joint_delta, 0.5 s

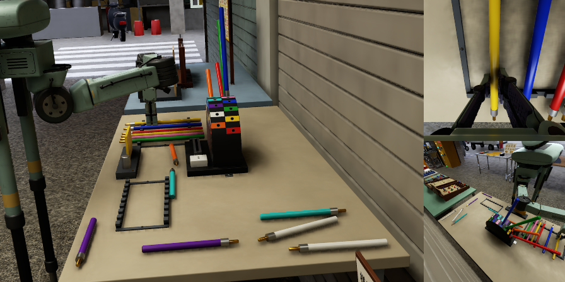R joints -17 98 -93 89 -82 87 106, 491 495 826, 0 0 -100, -1 -100 0, 15. Torso joints 617. Base. Camera 587 -1487 1351, 7 95 -30, 100 -9 -4

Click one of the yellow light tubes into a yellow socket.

R509526519508513518487485
